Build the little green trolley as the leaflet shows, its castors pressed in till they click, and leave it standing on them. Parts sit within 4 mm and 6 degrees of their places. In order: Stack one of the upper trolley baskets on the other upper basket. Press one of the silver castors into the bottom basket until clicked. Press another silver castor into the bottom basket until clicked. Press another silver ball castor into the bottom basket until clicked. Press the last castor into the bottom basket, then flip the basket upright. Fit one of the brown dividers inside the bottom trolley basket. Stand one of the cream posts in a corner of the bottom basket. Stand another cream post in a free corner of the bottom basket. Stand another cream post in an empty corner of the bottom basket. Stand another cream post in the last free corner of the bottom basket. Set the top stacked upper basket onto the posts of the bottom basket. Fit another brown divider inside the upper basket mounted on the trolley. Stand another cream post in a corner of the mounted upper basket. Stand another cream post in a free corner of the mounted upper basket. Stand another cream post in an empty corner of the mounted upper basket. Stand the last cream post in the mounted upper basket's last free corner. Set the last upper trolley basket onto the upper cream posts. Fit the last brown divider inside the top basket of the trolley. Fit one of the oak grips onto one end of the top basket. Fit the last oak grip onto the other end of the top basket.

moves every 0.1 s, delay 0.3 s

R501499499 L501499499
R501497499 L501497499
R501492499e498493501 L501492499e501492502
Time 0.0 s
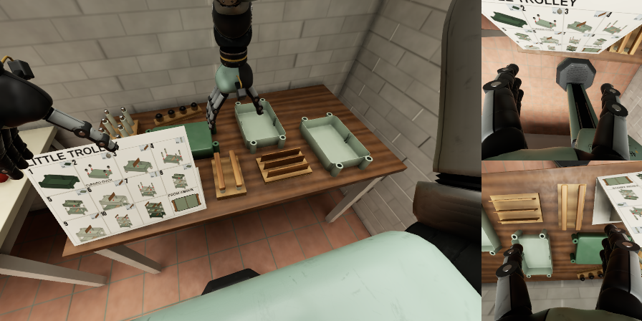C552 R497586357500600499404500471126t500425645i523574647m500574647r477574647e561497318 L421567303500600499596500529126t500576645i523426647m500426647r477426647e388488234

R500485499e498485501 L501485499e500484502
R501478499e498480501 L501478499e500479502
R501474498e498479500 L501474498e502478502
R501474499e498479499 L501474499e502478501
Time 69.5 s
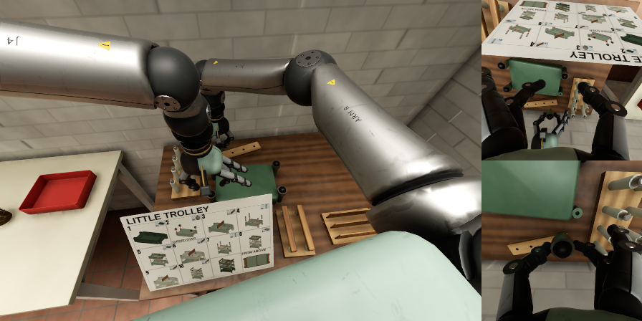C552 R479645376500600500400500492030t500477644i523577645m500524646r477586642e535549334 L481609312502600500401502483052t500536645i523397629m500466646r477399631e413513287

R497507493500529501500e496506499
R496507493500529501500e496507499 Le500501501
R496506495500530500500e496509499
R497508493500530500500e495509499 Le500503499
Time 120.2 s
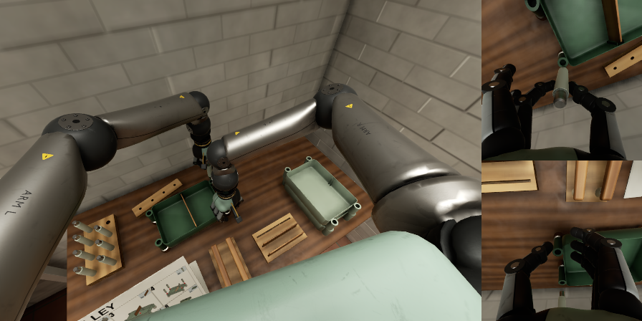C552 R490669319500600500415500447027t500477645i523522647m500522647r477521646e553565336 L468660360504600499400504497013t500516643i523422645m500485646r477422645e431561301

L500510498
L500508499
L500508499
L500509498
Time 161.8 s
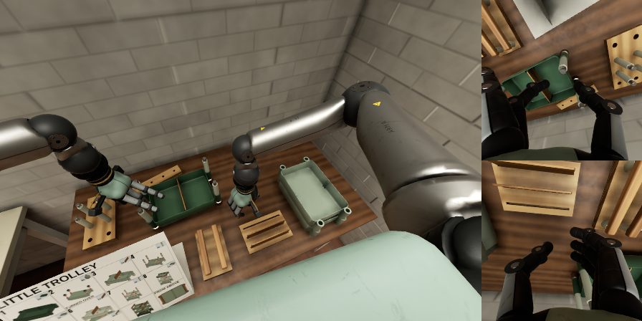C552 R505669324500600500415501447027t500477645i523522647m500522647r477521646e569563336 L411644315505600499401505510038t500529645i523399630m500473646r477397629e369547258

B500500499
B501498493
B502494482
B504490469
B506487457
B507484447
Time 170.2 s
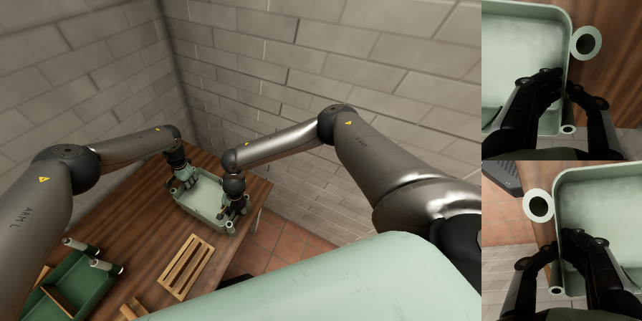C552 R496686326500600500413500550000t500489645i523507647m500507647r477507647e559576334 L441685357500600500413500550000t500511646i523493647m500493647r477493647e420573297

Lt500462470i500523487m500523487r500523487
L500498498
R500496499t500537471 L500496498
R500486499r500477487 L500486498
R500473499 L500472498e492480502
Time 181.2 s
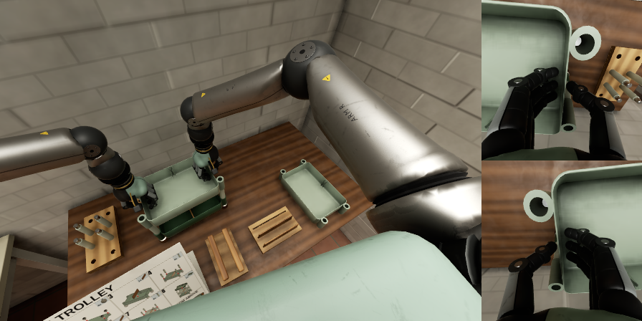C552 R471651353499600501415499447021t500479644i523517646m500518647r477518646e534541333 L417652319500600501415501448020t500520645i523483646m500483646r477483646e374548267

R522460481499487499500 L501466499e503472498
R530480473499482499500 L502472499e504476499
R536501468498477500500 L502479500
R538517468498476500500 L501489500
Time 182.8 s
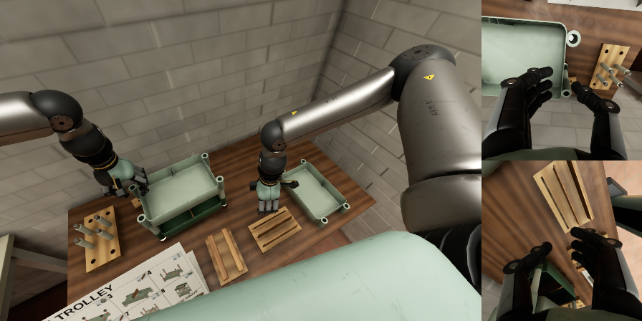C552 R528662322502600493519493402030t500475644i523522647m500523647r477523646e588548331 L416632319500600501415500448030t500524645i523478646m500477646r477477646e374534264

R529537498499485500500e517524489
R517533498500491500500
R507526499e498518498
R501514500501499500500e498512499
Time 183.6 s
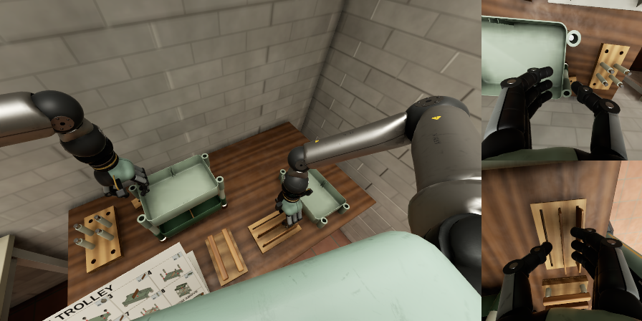C552 R547683321504600492549491413030t500475644i523522647m500523647r477523646e601564324 L416632319500600501415500448030t500524645i523478646m500477646r477477646e374534264

R501507498t500504500i500495500m500495500r500496500
R502514498i500495500
R502520497500499500500t500504500i500496500m500495500r500496500
R502522497t500504501r500496501
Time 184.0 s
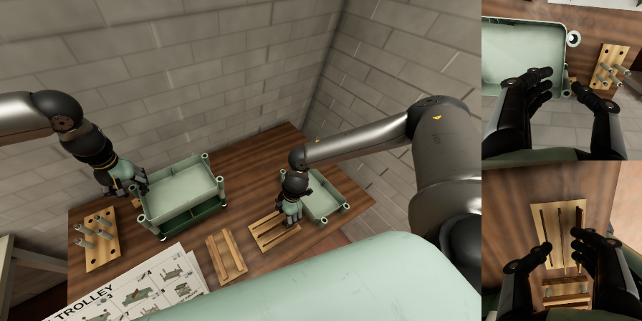C552 R547685320504600492549491413027t500476644i523521647m500521647r477522646e601565324 L416632319500600501415500448030t500524645i523478646m500477646r477477646e374534264

R501518498500500500500t500503499i500498499m500498499r500499500
R500513498t500513495i500492498m500493498r500493498
R500507498t500501500i500499500m500500501r500499500
Rt500506498i500497499m500497499r500496499
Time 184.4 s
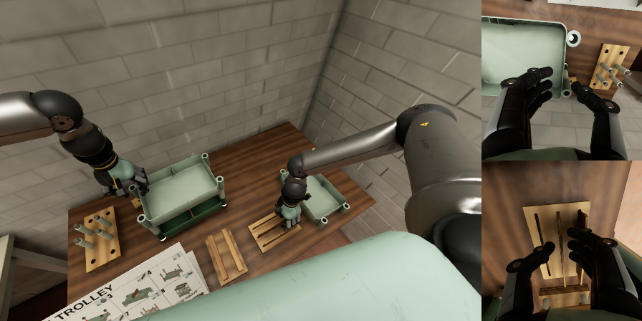C552 R548694320505600492549490414017t500481644i523516646m500516646r477517646e599570324 L416632319500600501415500448030t500524645i523478646m500477646r477477646e374534264

Rt500496502i500503501m500503501r500502501
Ri500503501
Rt500497502i500501501m500500501r500500501
R500500499t500502501i500496500m500496500r500496500
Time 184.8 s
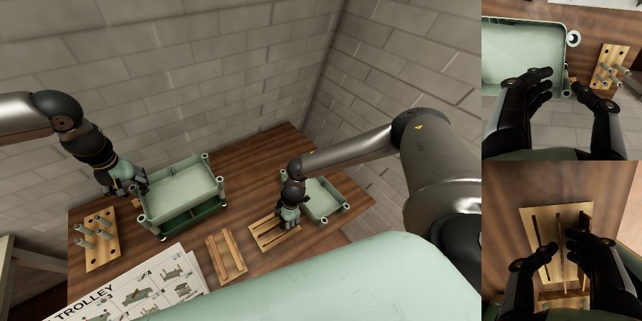C552 R548695319505600492549490414012t500485643i523514646m500515646r477515646e599571324 L416632319500600501415500448030t500524645i523478646m500477646r477477646e374534264

R500501499i500495500m500495500r500495500
Rt500504500i500495500m500495500r500495500
Rt500504500i500495500m500495500r500495500
Rt500504500i500495500m500495500r500495500
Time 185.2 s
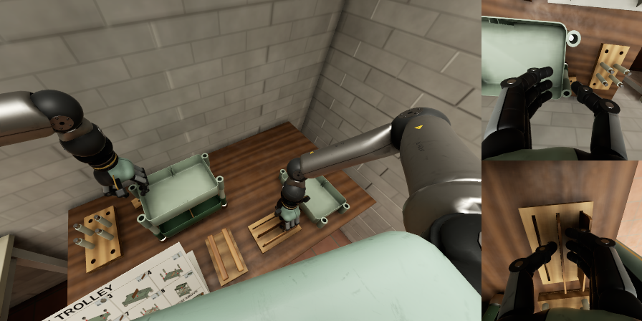C552 R548696319505600492549491414010t500485645i523512646m500513647r477513646e598572324 L416632319500600501415500448030t500524645i523478646m500477646r477477646e374534264

Rt500504500i500495500m500495500r500495500
Rt500502500i500496500m500496500r500495500
Rt500504498i500498499m500498499r500499499
Rt500509496i500497498m500497498r500497498
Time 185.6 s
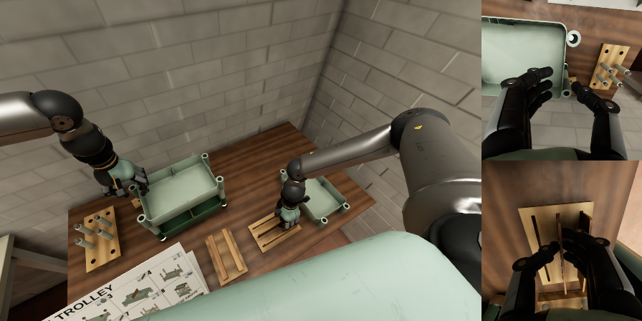C552 R548696319505600492549491414002t500488645i523508647m500508647r477508647e598572324 L416632319500600501415500448030t500524645i523478646m500477646r477477646e374534264

Rt500513494i500495497m500495497r500495497
hold
Ri500494497m500493497r500494497
hold
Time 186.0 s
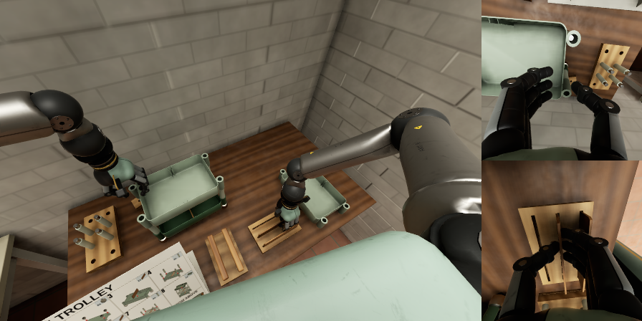C552 R548696319505600492549490414000t500489644i523507646m500507647r477507646e598572324 L416632319500600501415500448030t500524645i523478646m500477646r477477646e374534264

R500497499 L499500498
R500486499i500494498 L493501494
R500473500 L485503490
R500461499 L476504485
R500452498e510473498 L470505481
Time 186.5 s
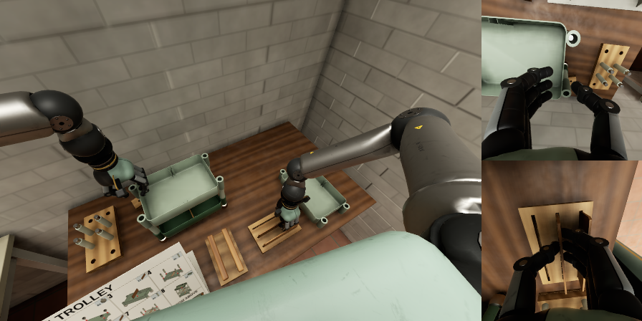C552 R548693319505600492549490414000t500490644i523507646m500507646r477507646e599570324 L415632318500600501415500448030t500524645i523478646m500477646r477477646e373535263

R498448499500501499500 L469506480499500500500
R495448500500502499500 L470506482
R490450500499505500500 L476505486
R484451501499508500500 L483503490
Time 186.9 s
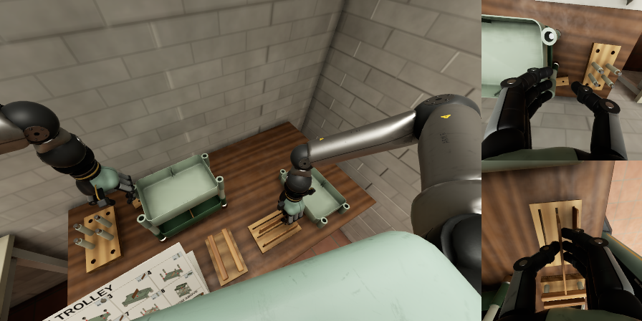C552 R548674320505600492549491413000t500490644i523507646m500507646r477507646e605560323 L403635312500600501415500448030t500524645i523478646m500477646r477477646e367537253

R477453502500510500500e486476509 L491501494e498503495
R471458502500512499500e478475513 L498500497e500499500
R466464502499516499500e469471515 Le500498501
R461469503499518500500e465473515
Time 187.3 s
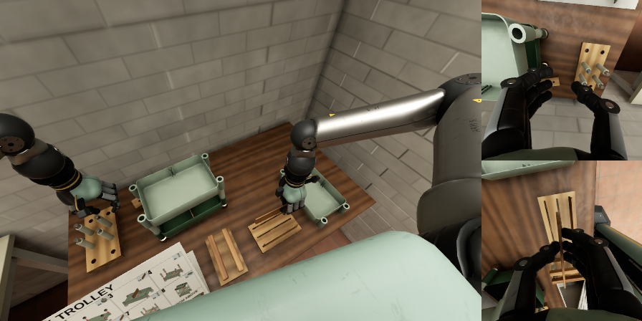C552 R540652320503600492539491408000t500490644i523507647m500507646r477507646e603549324 L395637307500600500415500448030t500524645i523478646m500477646r477477646e363539246

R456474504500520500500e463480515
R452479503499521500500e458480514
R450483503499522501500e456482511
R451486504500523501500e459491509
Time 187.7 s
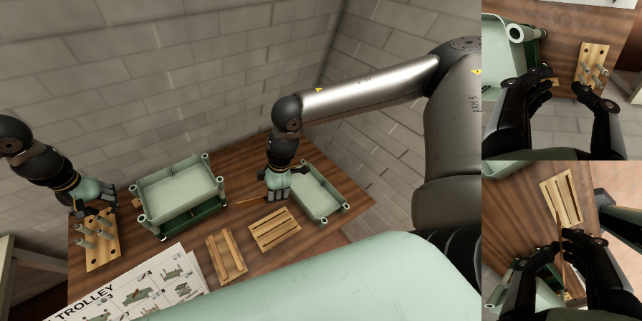C552 R520637322501600491509490401000t500490644i523507647m500507646r477507646e589539330 L395637307500600500415500448030t500524645i523478646m500477646r477477646e364539246

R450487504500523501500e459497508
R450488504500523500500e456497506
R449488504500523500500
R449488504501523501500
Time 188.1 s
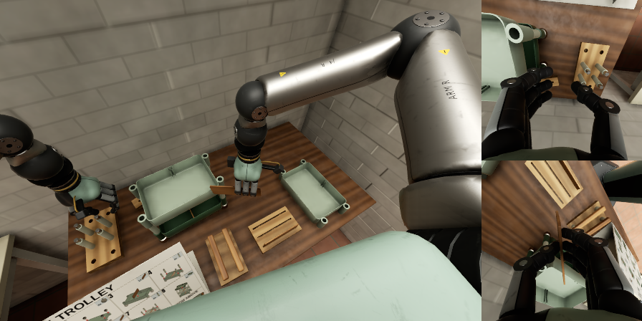C552 R498631324498600490475490404000t500490644i523506646m500507646r477508646e571533334 L395637307500600500415500448030t500524645i523478646m500477646r477477646e364539246

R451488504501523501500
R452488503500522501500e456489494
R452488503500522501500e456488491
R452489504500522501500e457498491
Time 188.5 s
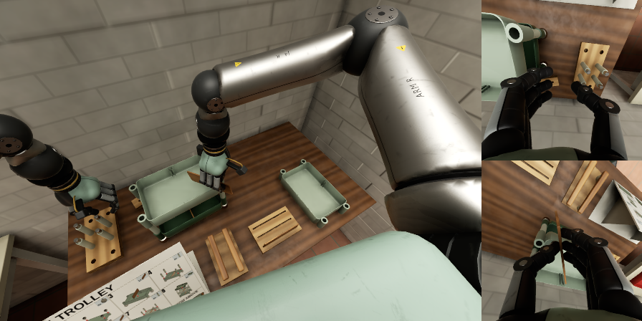C552 R478627326496600492447491416000t500490644i523506646m500507646r477507646e551532335 L396637307500600500415500448030t500524645i523478646m500477646r477477646e364539246

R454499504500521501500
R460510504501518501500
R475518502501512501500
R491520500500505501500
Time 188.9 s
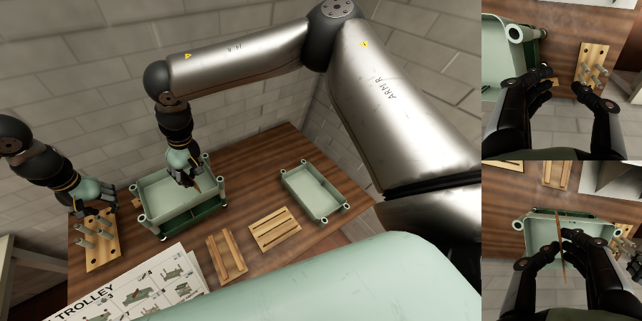C552 R456623328493600494422491438000t500490644i523506646m500507646r477507646e533530331 L396637307500600500415500448030t500524645i523478646m500477646r477477646e364538246

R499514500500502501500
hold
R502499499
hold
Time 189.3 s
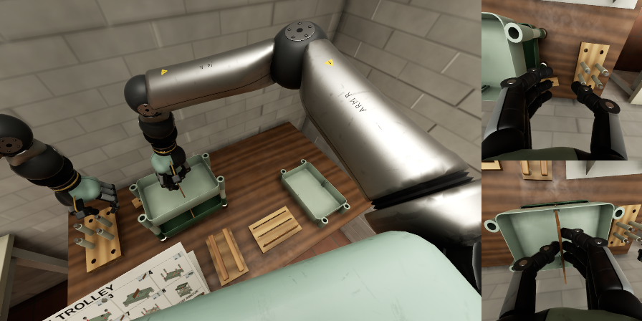C552 R449631328492600495416490447000t500490644i523506646m500507646r477507646e526536330 L396637307500600500415500448030t500524645i523478646m500477646r477477646e364538246

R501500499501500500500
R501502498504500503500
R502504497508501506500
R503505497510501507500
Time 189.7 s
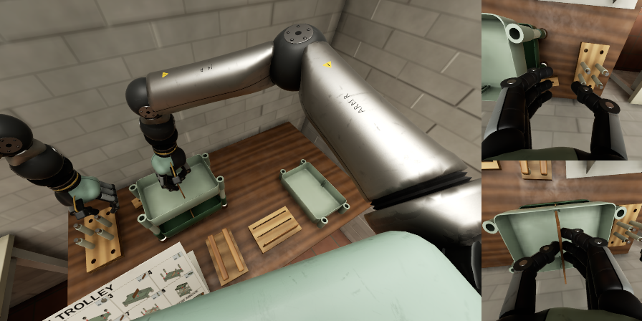C552 R449631329492600495416491447000t500490644i523506646m500507646r477507646e525537330 L396637307500600500415500448030t500524645i523478646m500477646r477477646e364538246

R502506497509501507500
R501508497505501504500
R501510499
R501510499
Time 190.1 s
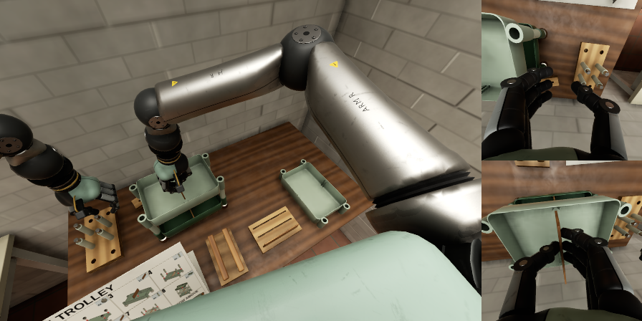C552 R449634328483598508416490447000t500490644i523506646m500507646r477507646e530538332 L396637307500600500415500448030t500524645i523478646m500477646r477477646e364538246

R501508499e499501500
R503505498e499502500
R503502497e499502500
R502503499497500498500
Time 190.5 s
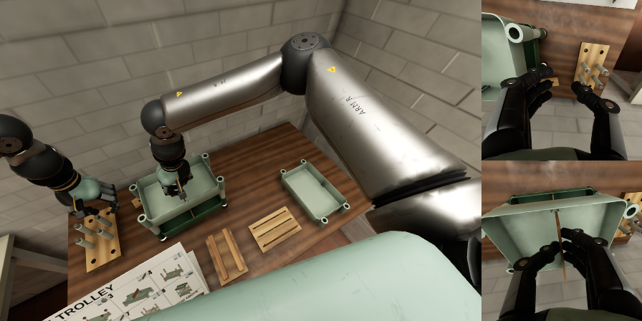C552 R449639328482598509416490447000t500490644i523506646m500507646r477507646e530540332 L396637307500600500415500448030t500524645i523478646m500477646r477477646e364539246

R500505501494500496500
R500508501
R501512500
R501516499
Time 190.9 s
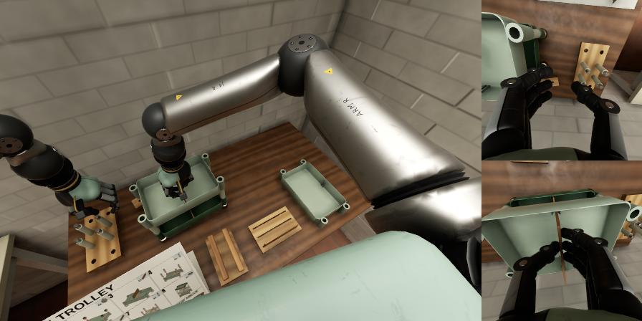C552 R449641328485599505415490448000t500490644i523506647m500507646r477507646e528541331 L396637307500600500415500448030t500524645i523478646m500477646r477477646e364539246

R501519499
R501517499
R501514499
R501507499
